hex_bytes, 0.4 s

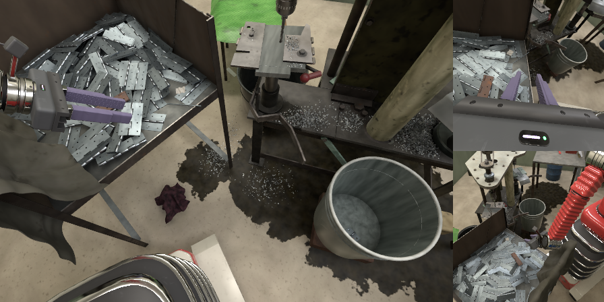R -272 449 344, 64 71 30, 50 -9 -86, 41. Camera 1147, -6 89 46, 100 7 0

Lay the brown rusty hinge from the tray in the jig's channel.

63C3A77708487B5866ADC
